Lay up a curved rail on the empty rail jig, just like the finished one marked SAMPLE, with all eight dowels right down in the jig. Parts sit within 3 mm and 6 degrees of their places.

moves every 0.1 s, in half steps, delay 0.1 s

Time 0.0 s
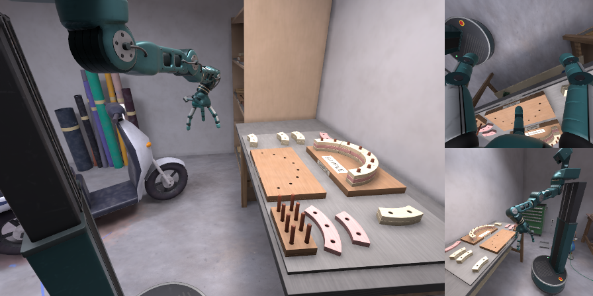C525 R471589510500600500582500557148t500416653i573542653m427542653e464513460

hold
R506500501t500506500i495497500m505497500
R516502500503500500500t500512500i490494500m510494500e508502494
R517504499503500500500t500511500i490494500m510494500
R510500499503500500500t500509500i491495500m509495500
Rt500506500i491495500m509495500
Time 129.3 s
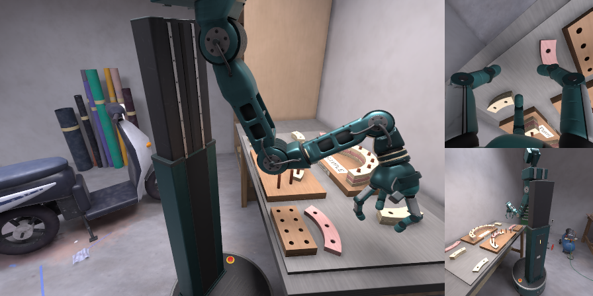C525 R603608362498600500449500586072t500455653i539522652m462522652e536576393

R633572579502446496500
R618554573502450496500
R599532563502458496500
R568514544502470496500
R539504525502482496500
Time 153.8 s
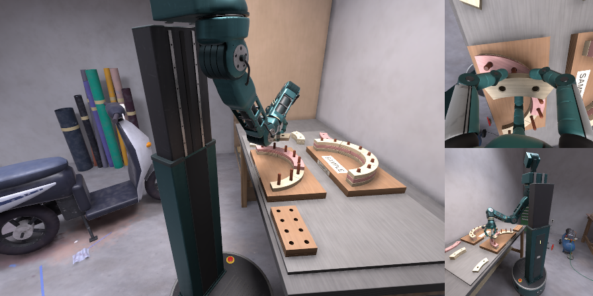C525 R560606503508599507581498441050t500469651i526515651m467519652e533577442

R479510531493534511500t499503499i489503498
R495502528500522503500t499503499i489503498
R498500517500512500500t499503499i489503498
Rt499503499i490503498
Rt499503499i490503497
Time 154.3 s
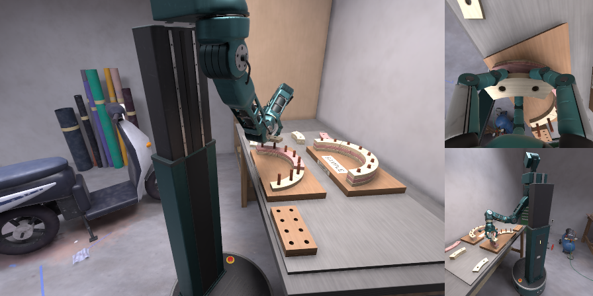C525 R555609509500600499565499424050t500469651i526515651m467519652e531576446

R500498500t499503499i490503497
Rt499503499i490503498
R500500500t499504499i489502498m521488492
R500506500t499504499i488502498m522487491
R500514500i488502497m521488491
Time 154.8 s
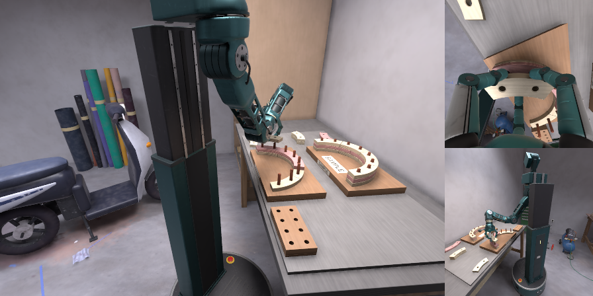C525 R555609509500600500565500424050t500469651i526515651m467519652e531576445

R500516500t499504499i488503497m521488492
R499518498t499503499i489503498m520489493
R499522498t499503499i489503498
R500526500t499503499i490503498m519489493
R500528500t499503499i490503498
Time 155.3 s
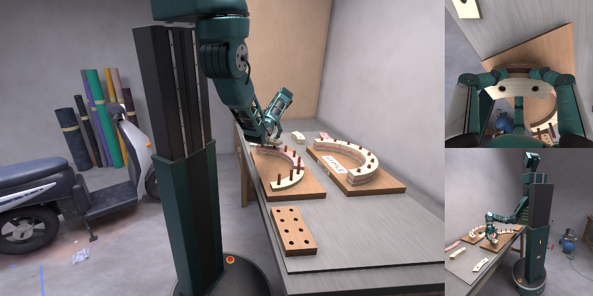C525 R555615509500600500565500424050t500469651i526515651m467519652e530577444

R500528500t499503499i490503497
R500520500t499503499i490503497
R500512500t499503499i490503498
Rt499504499i489502498m520489493
Rt499505498i487502497m522487491
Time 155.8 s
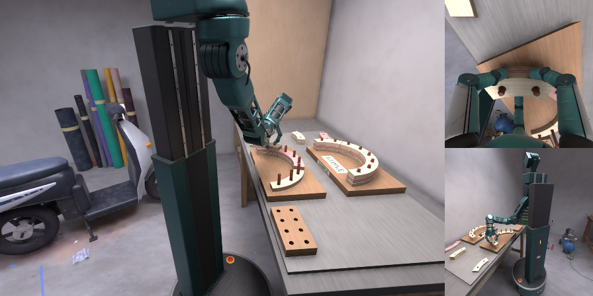C525 R555619509500600500565500424050t500469651i526515651m467519652e529578443

Rt499505498i487502497m522488491
Rt499504499i488502497m521488492
Rt499503499i491502498m516491494
Rt500501500i497501500m506497499
Rt500499500i501500500m499500500
Ri501501500
R502496499t500498500i502501500m499500500
R502484499t500497500i502501500m499501500
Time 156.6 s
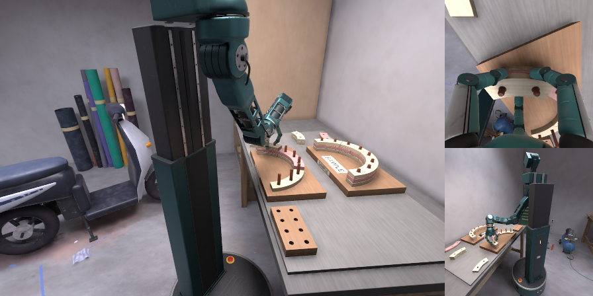C525 R555619509500600500565500424054t500467651i528516651m465520652e529578443

R500470500t500493500i507504500m496502500
R500446500t500490501i510506501m493504500
R500430500m495503500
R500440500t500495501m499501500
R500460500m502499501
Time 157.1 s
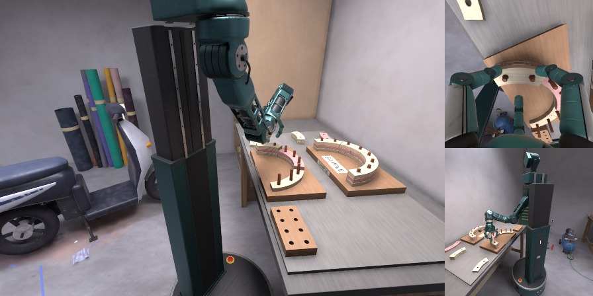C525 R555607509500600500565500424072t500457652i537521652m459524652e531576445

R500480500t500498501
Rm501499500
hold
hold
B498500502
B491500508
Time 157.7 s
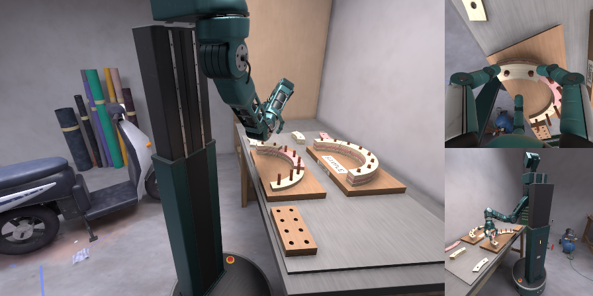C525 R555603509500600500565500424073t500455653i538522652m461522652e531574447

B481500514
B471500516
B462500518
R494500502 B453500525
R496500501 B446500531
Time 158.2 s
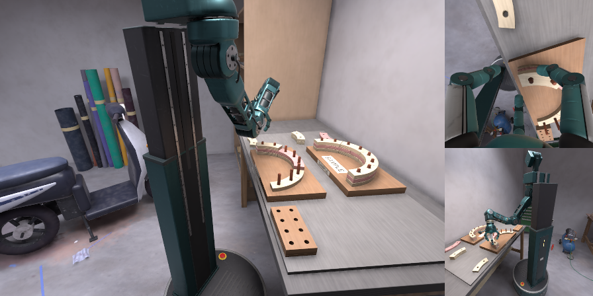C525 R534603523500600500572500431073t500455653i538522652m461522652e514574462

B440500537
B436499544
B433499548
B432499550
B433499550
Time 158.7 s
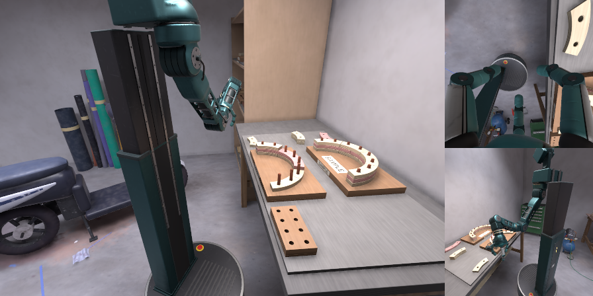C525 R491603545500600500581500442073t500455653i538522652m461522652e484574480

B434498551
B437499550
B443499545
B449499541
B456499537
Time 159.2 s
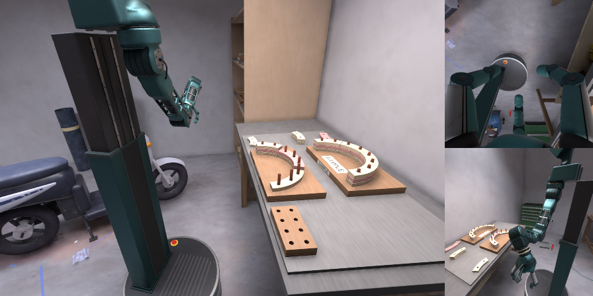C525 R438603562501600500590499457073t500455653i538522652m461522652e443574496

B465500529
B475500521
B484500514
hold
R506500498 B501501507
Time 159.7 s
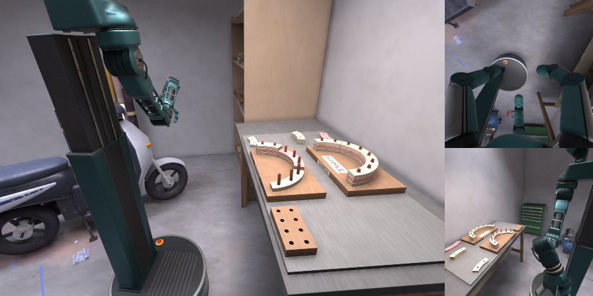C525 R409603567501600500594499466073t500455653i538522652m461522652e420574502

B506501516
B509501528
B511501537
B514501547
R498500501 B517501555
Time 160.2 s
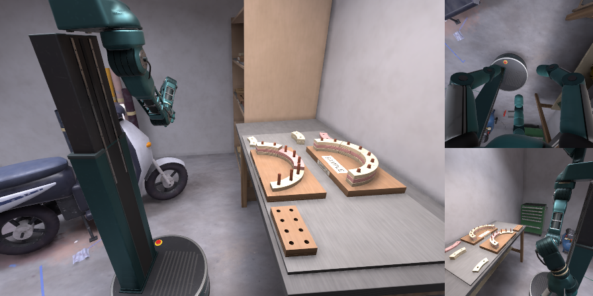C525 R403603568500600500597500475073t500455653i538522652m461522652e420574504

B519502562
B520502568
R500500500 B522502572
R497500500 B523502575
B524502578
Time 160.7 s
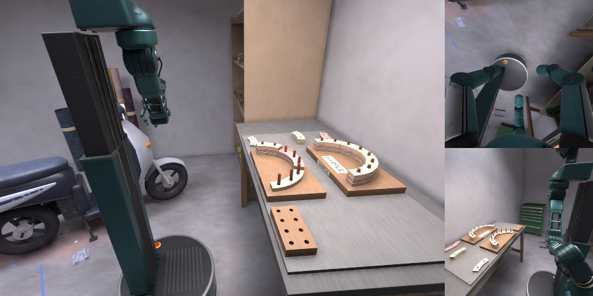C525 R384603566500600500600500500073t500455653i538522652m461522652e416574509

B524502579
B523502577
B522502576
B521502572
B520502566
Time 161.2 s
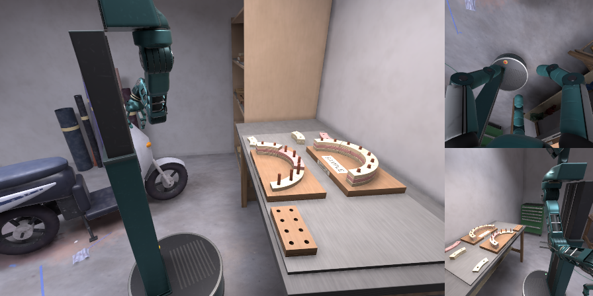C525 R364603557500600500596500530073t500455653i538522652m461522652e411574512

B518502559
B516502552
B513501543
R500500500 B510501534
B507501524
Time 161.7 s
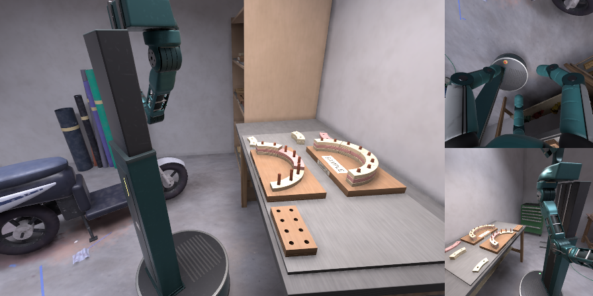C525 R352603549500600500588500548073t500455653i538522652m461522652e408574514

R500500500 B504501515
R503498500
hold
R500500500
hold
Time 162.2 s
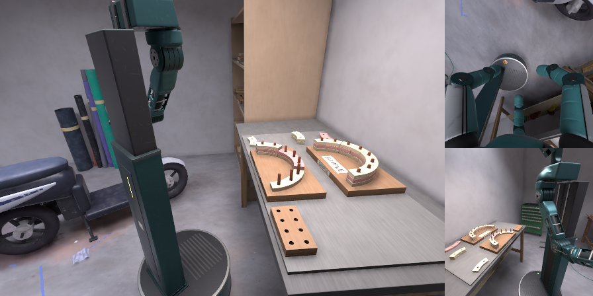C525 R351603548500600500586500551073t500455653i538522652m461522652e408574514

hold
hold
hold
R511496501500506500500 B500500500
R524494504500512500500
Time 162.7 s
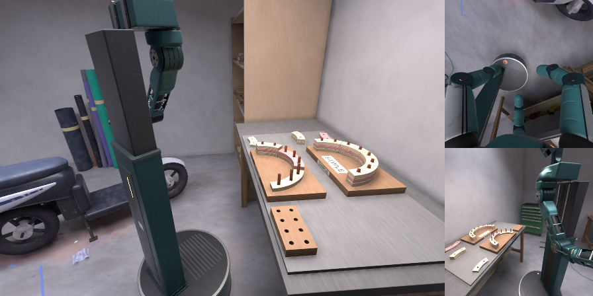C525 R351603548500600500586500551073t500455653i538522652m461522652e408575514

R555496509500526500500
R584500516500540500500
R610500520500552500500
R629500523500560500500
R640500524500562500500
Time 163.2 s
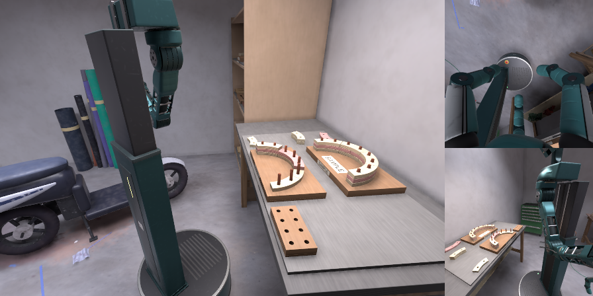C525 R371602552500600500598500518073t500455653i538522652m461522652e423583510

R645500524499564498500
R650500526500564497500
R654500525500564497500
R661500524500564497500
R664500522500564497500
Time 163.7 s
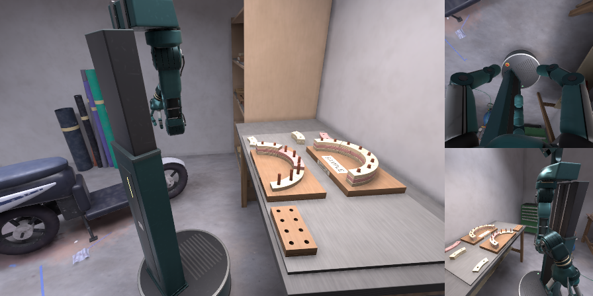C525 R411602558499600500591501460073t500455653i538522652m461522652e441589503

R670500520500564497500
R672500518500564497500
R676500514499564498500
R678502510499562498500
R683516506499564496500
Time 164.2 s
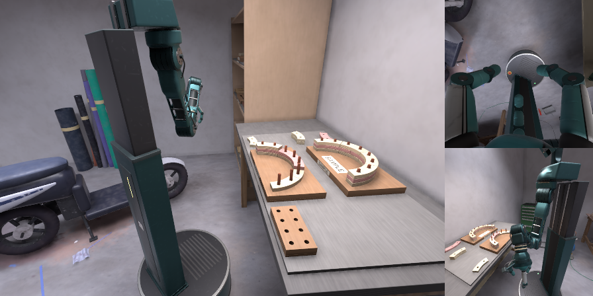C525 R457602563499600500553501415073t500455653i538522652m461522652e455589501

R684532502499564496500
R686558498500564497500
R686580495500564497500
R686590488500562497500
R682584484501562494500
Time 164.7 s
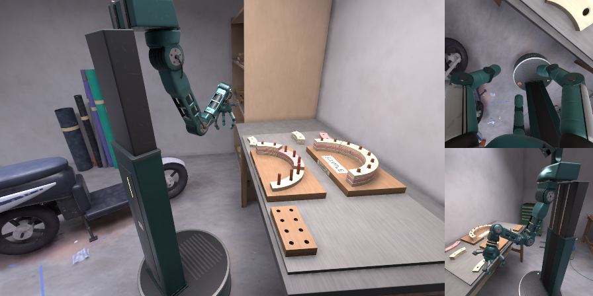C525 R502614563498600500501500400073t500455653i538522652m461522652e466587500

R665562482501556494500
R638538484502548496500
R593516487502532496500
R553504492499518496500
R522500498
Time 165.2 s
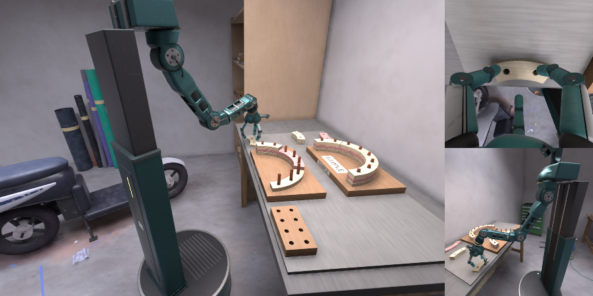C525 R542628558499600500455500411073t500455653i538522652m461522652e482580503

R506500501500502497500
hold
hold
hold
R500512500500498500500
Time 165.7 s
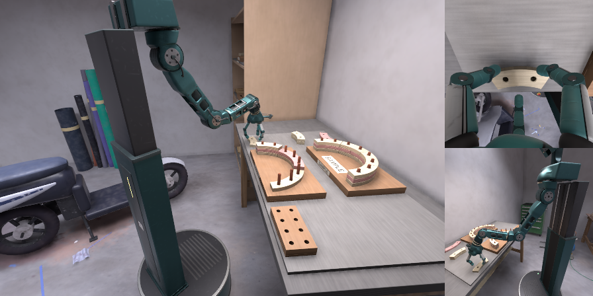C525 R543628558500600500453500412073t500455653i538522652m461522652e482580503

R500526500
R500532500500498500500
R500528500t500503500i498499500m502499500
R500522500t500509500i493496500m507496500
R500514500t500503500i496498500m504498500
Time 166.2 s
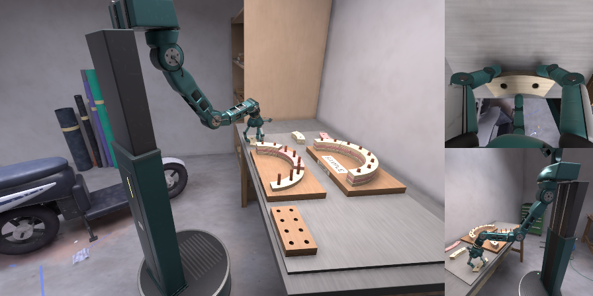C525 R543635558500600500455500411071t500456653i537522652m462522652e482580503

R500506500t500515496i482489495m519489495
Rt500504500i498499500m502499500
Rt500502500i500500501m501500500
Rt500509498i488493496m516491495
Rt500520493i473485488m530483487
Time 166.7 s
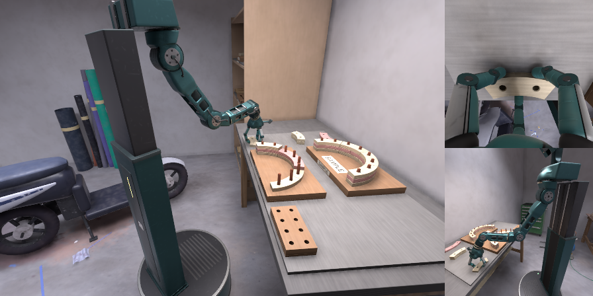C525 R543636558500600500455500411054t500465652i530517652m468519652e482580503

Rt500523491i470483485m533481484
Rt500516494i478488490m529484488
Rt500507497i489495496m525486490
R500498500t500498500i499502500m519489494
R502486496t500495502i504506502m514492496
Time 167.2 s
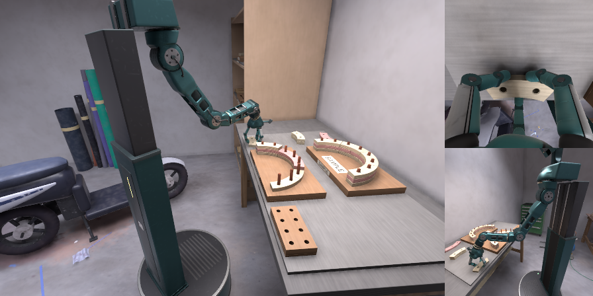C525 R543636558500600500455500411044t500473649i520512649m464521653e482580503

R507464489500498500500t500494502i506508502m512493497
R520426465500494500500i502506501
R534396435500490500500t499503499i494502499m518490494
R552394400500484500500t499508497i486498496m520488492
R565410372498480501500t499511496i483496494m523487491
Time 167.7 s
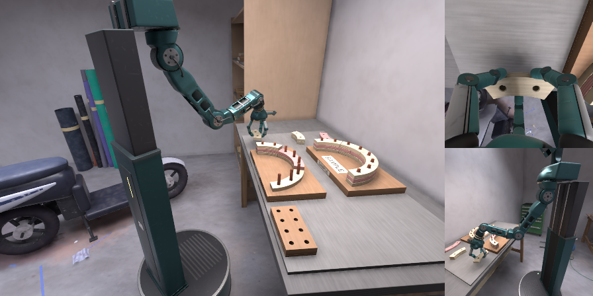C525 R550616544501600500461500408051t500467651i527516651m468519652e488579498

R574442358500476503500i483497495
R576474351500476503500i483497495m522487492
R575492349498476501500t499508498i484498495m521488492
R571498354500476500500t499508498i484498495
R564498368500480500500t499507498i485499495
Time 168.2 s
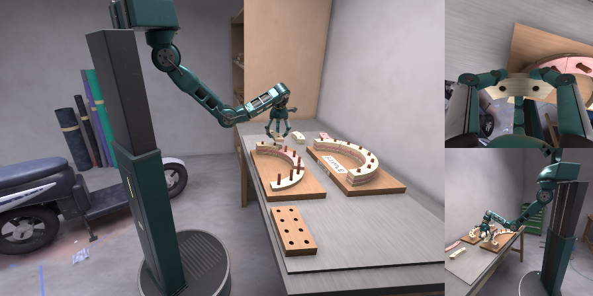C525 R568608509500600500480500402050t500469651i526515651m467519652e501572485

R554500390500484500500t499507498i486500496m520489493
R538500424499488498500t499506498i487500496m519489493
R521500459499492498500t499505499i487501497
R508498485t499505499i488501497m518490494
Rt499504499i488502497
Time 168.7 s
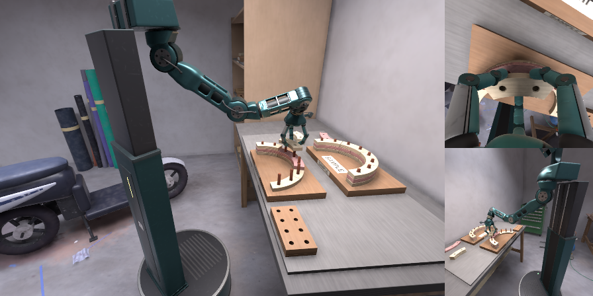C525 R579608487500600501493501400050t500468651i526515651m467519652e512561472

Rt499504499i488502497
Rt499504499i489502498m517491495
R499502498t499504499i490502498
R499508498t499503499i490502498
R499514498t499503499i490502498m516491495
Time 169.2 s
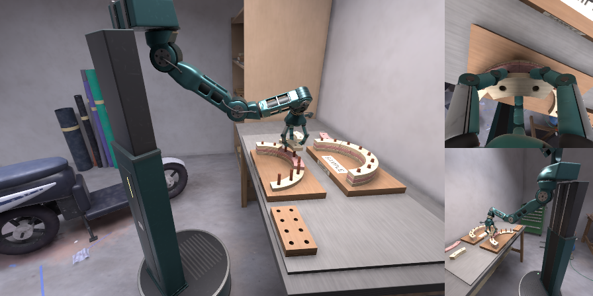C525 R579609487500600500492500400051t500468651i527515651m467519652e512561472

R500516500t499503499i490502498
R500518500t499503499i490502498
R500522500t499503499i490502498
R502526499t499503499i490502498
R500528500t499503499i490502498m516491494
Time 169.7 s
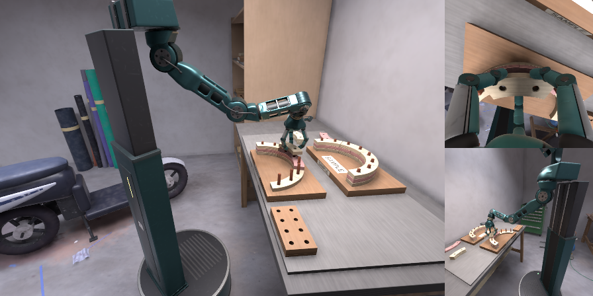C525 R579615487500600500492500400051t500468651i527515651m467519652e512562472

R498528501t499504499i490502498m517491494
R498522501t499504499i489502498
R498512501t499504499i489502497
Rt499504499i489502497
Rt499504499i490502497
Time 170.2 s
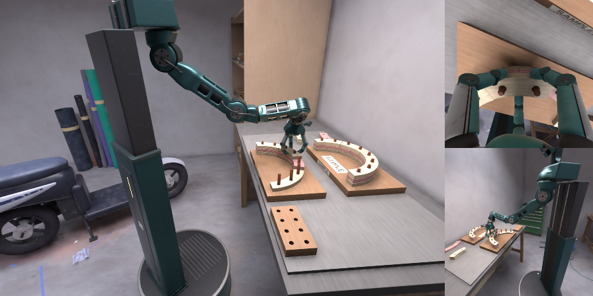C525 R579619487500600500492500400051t500468651i527515651m467519652e511562473

Rt499504499i490502498m517491494
Rt499504499i489502498m517491494
Rt499503499i493500499m513493496
Rt500501500i497500500m505498499
R500498500t500499500i501500500m499500500
Rt500498500i501501500
R500498500t500498500i502501500m499501500
R500486500t500497500i502501500m499501500
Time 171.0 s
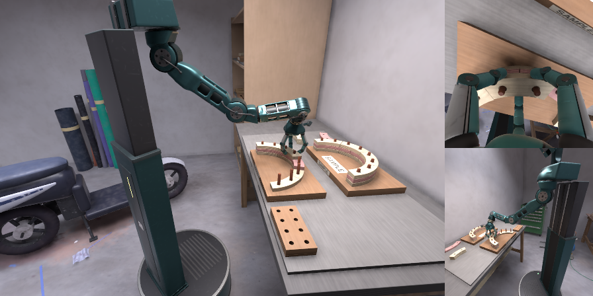C525 R579619487500600500492500400055t500466651i528516651m465520652e511562473

R499470498t500493500i507504500m496502500
R492448499t500491501i509505501m494504500
R480434501t500492501m496503500
R459440503i505503501m499501500
R434458505
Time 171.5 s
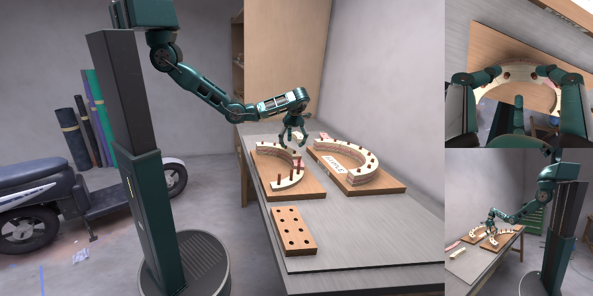C525 R574606487501600500492500400072t500456652i537522652m460523652e509565473

R419480505
R420494504
R444502502500500500500
R473502502500502497500
hold
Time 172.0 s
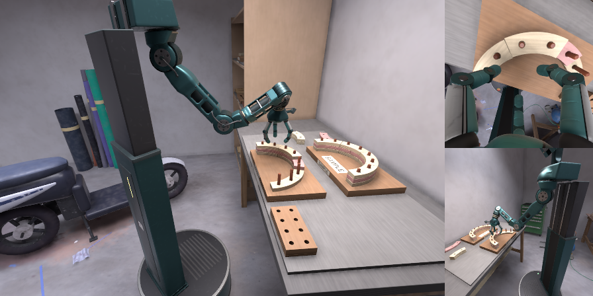C525 R558603488502600500492500400073t500456652i538522652m461523652e498575473

R500500500500500500500
hold
hold
B502500499
B509500495
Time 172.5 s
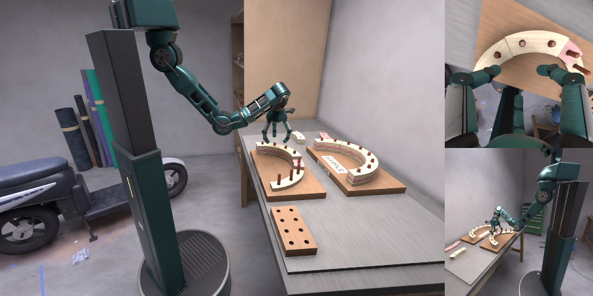C525 R558603488503600500492500400073t500456652i538522652m461523652e497576473

B519500490
B529500485
B538499480
B547499476
R503502500 B554499474
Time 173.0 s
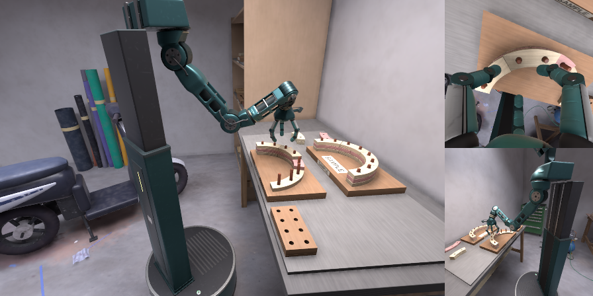C525 R572603492503600500486501401073t500456652i538522652m461523652e510576481

B559498471
B564498468
B567498468
B569498467
B569498466
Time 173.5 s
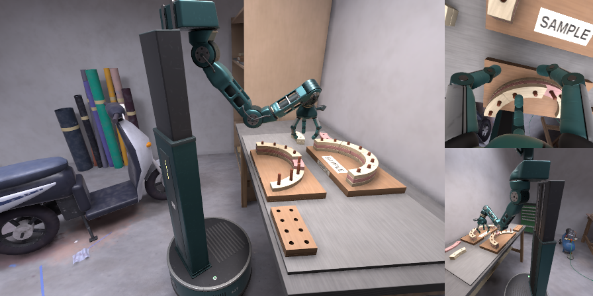C525 R601603497503600500474500403073t500456652i538522652m461523652e538576493

B568498468
B564498469
B560498471
B554498474
B547499478
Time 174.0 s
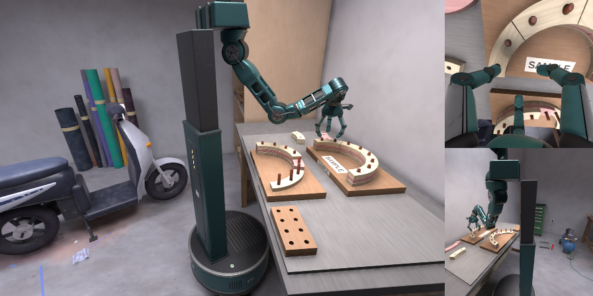C525 R628603499503600499464500407073t500456652i538522652m461523652e562576501

B539499483
R496498501 B530499486
B520499490
B510500496
hold
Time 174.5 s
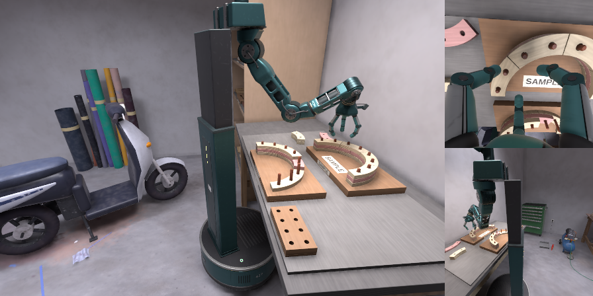C525 R643604499502600499459500409073t500456652i538522652m461523652e580576505

hold
hold
hold
hold
R507498512499494498500
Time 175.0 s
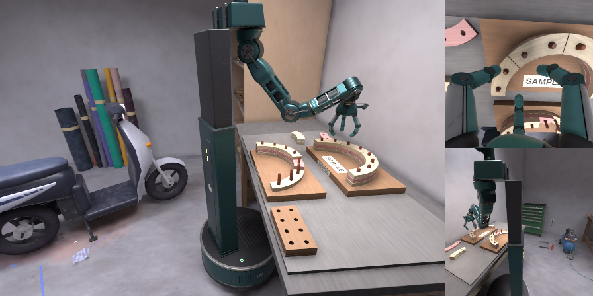C525 R642603499503600499459500409073t500456652i538522652m461523652e579576505

R513494528498488494500
R521500563498474494500
R525512599498458494500
R522536633498444501500
R513560653501436507500
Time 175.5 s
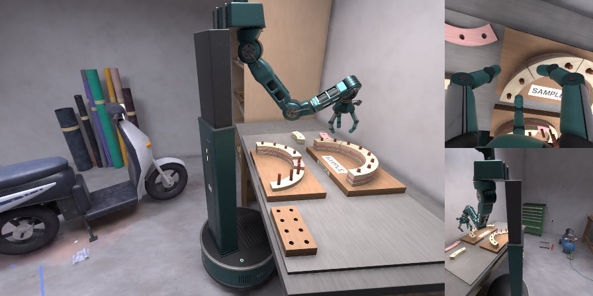C525 R648606519506600499488500401073t500456652i538522652m461523652e583576514

R506576657501432510500
R504580645499432508500
R509566623501440504500
R512548599501452502500
R513526565503468500500
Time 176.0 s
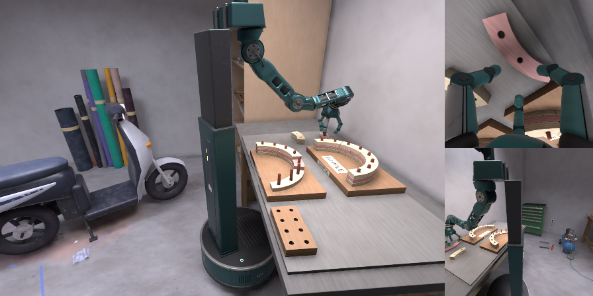C525 R649623553500600500540500409073t500456652i538522652m461523652e590571529

R508508535502482499500
R503500513502492499500
hold
hold
R502500499
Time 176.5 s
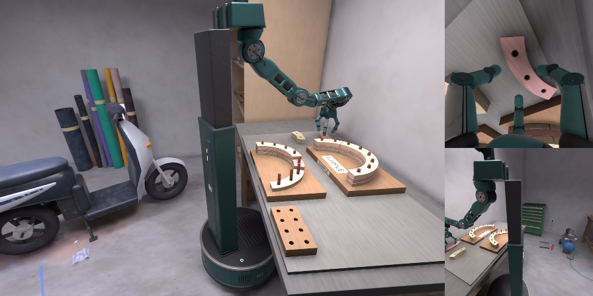C525 R651626560500600500552500414073t500456652i538522652m461523652e595565535

hold
hold
hold
R499512498
R500524497
R500532497500502500500
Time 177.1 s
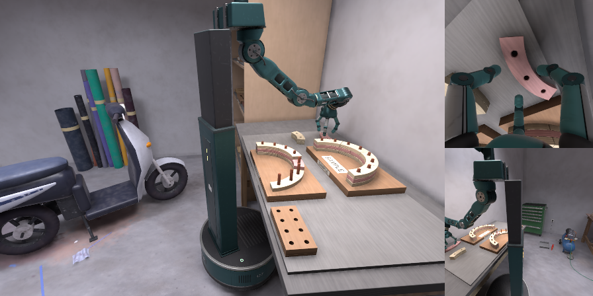C525 R651627560500600500551500414073t500456652i538522652m461523652e595565534

R500532500
R500530500
R500524500t500503500i498499500m502499500
R500516500t500508500i493496500m507496500
R500510500t500501500i499499500m501499500
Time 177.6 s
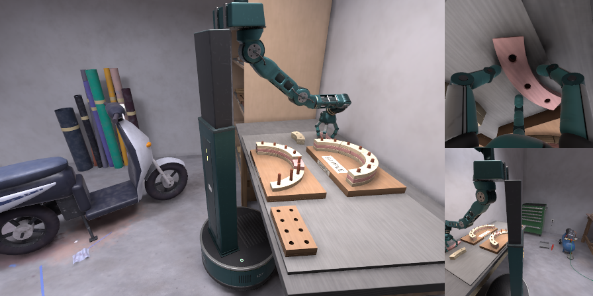C525 R651635559500600500551500414071t500457653i538522652m461522652e596564534

Rt500510498i487493497m513493497
Rt500522493i473484489m528484489
Rt500534486i460477478m540477478
Rt500530486i459476475m535480479
Rt500518492i462478480m523487488
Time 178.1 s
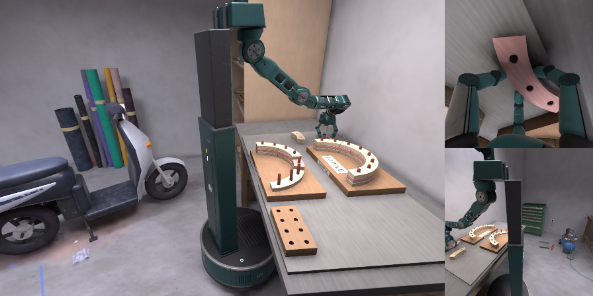C525 R651636559500600500551500414043t500475648i535520652m479512648e596564534

Rt500506498i467481485m513494495
Rt500498501i473484490m504501500
Rt500494502i478487493m499505502
Rt501491503i484490496m495509503
R497492500t501493502i487492497m495509502
